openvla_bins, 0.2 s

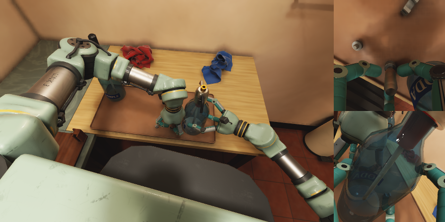R 132 4 648, -80 -36 48, 57 -70 42, 106, tips 0 -72 145, 48 28 148, -47 29 147. L 24 66 696, 1 54 84, 50 -73 47, 29, tips 0 22 133, 19 -11 133, -19 -11 132. Base. Head 14 57. Camera 1471, 0 -54 -84

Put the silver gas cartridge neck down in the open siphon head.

128 128 128 128 128 128 164 128 128 128 128 128 128 128 128 128 128 128 128 128 128 128 38 128 127 128 127 130 128 130 130 128 128 128 128 128 128
